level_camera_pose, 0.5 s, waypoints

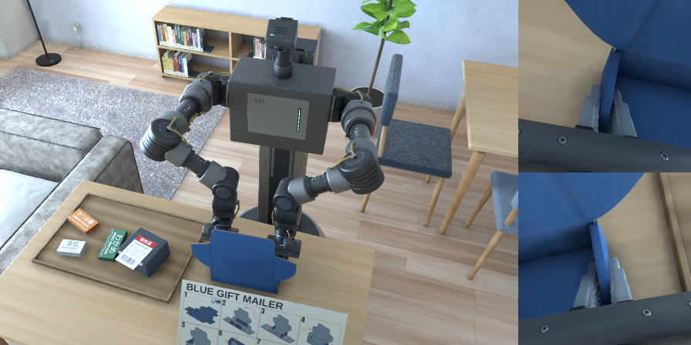R -124 1188 824, -13 80 -59, -98 0 22, 13. L 78 1189 778, -13 80 -59, -98 0 22, 13. Base. Camera 1227, 1 69 73, 100 -1 0
R469797456487580441402500522013 L519797444487580441402500522013 B500500500

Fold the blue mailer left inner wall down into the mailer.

R469794458486579440403500522038 L520794447487579440403501522038 B501500499
